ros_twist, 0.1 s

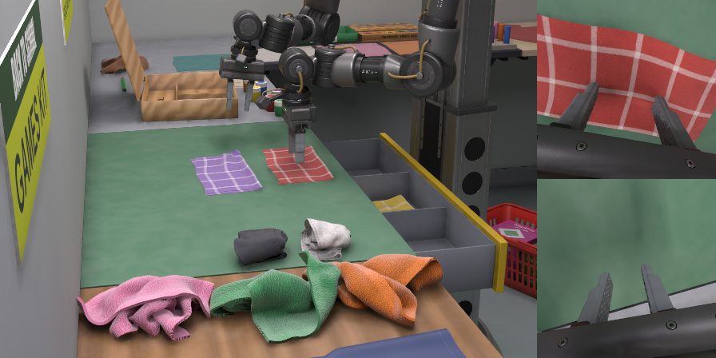R 377 -242 881, 14 -3 -99, 97 -21 14, 36. L 334 35 828, 0 0 -100, -21 -98 0, 66. Base. Camera 1090 1719 1437, -35 -87 -34, -92 38 -1

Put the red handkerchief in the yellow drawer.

right_twist: {linear: {x: 0.000, y: 0.000, z: 0.000}, angular: {x: 0.00, y: 0.00, z: 0.00}}
right_gripper: {position: 0.036}
left_twist: {linear: {x: -0.002, y: -0.005, z: -0.033}, angular: {x: 0.00, y: 0.00, z: 0.00}}
left_gripper: {position: 0.066}
cmd_vel: {linear: {x: 0.000, y: 0.000}, angular: {z: 0.00}}
